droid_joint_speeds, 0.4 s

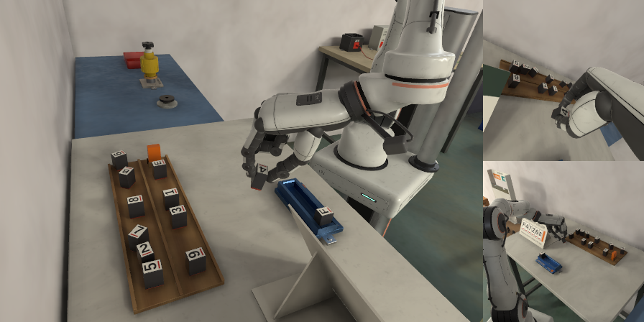R joints -25 4 111 -81 84 74, 582 27 977, 6 -28 -96, 59 -76 26, 4, tips 18 49 175, 23 86 178, 10 64 89, -14 61 79, -31 59 72. Torso joints 393. Base. Camera 966 332 1316, -61 -58 -54, -72 69 7

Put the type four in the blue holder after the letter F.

[-0.03, 0.23, -0.31, 0.03, 0.75, 0.02, 1.00, 0.000, 0.000, 0.000, 0.000, 0.000, 0.000, 0.000, 0.000, 0.000, 0.000, 0.000, 0.000, 0.000, 0.000, 0.000, 0.000, 0.000, 0.000, 0.000]
